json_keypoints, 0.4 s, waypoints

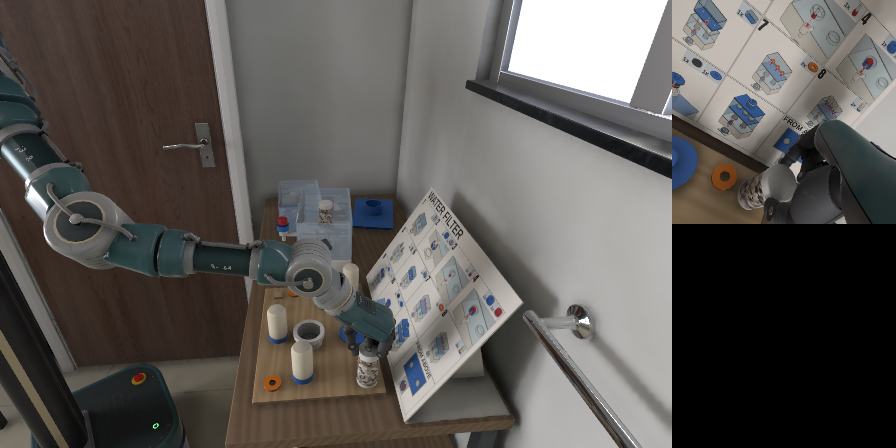R 484 -688 91, -1 0 -100, 80 -60 -1, 20, tips 15 23 124, 15 71 125, 7 44 70, -10 40 63, -21 39 57. Base. Camera 138 -1043 628, 53 70 -49, 80 -60 0
{"arm": {"points": [484.9, -688.7, 211.2, 468.3, -676.4, 91.4, 500.1, -700.3, 91.1], "thumb": [15.0, 22.7, 124.1], "index": [15.4, 71.1, 125.0], "middle": [6.6, 43.8, 70.4], "ring": [-9.7, 40.0, 62.7], "little": [-20.8, 39.2, 56.6]}, "base": [0.0, 0.0, 0.000]}

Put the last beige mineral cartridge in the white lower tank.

{"arm": {"points": [485.0, -688.7, 218.8, 474.5, -680.9, 98.8, 494.3, -695.8, 98.7], "thumb": [16.2, 40.1, 120.4], "index": [17.3, 54.2, 121.0], "middle": [6.6, 43.9, 65.4], "ring": [-9.6, 40.9, 57.7], "little": [-20.5, 39.2, 52.9]}, "base": [0.1, 0.0, 0.000]}
